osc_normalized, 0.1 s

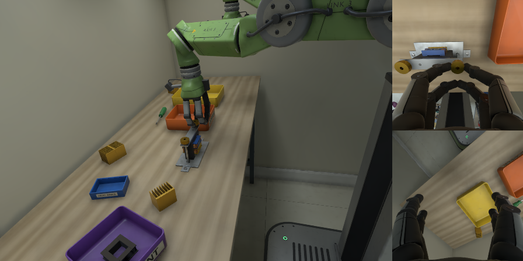R 408 -431 229, 0 0 -100, 55 84 0, 126, tips 18 -74 147, 18 74 147, -18 74 147, -18 -74 147. L 444 -13 93, -7 0 -100, -1 -100 0, 18, tips 18 17 146, 18 -18 146, -18 -5 142, -18 6 142. Base. Camera 212 621 435, 32 -81 -49, -95 -31 -11

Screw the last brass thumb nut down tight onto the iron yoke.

[0.000, 0.000, 0.000, 0.000, 0.000, 0.000, -1.00, 0.000, 0.000, 0.000, 0.000, 0.000, 0.000, 0.000, 0.000, 0.000, 0.000, 0.000, 0.000, 0.007, 0.019, 0.000, 0.001, -0.006, -0.303, 0.95, 0.000, 0.000, 0.000, 0.000, 0.000, 0.000, 0.000, 0.000, 0.008, 0.000, 0.000, 0.000, 0.000, 0.000, 0.000]
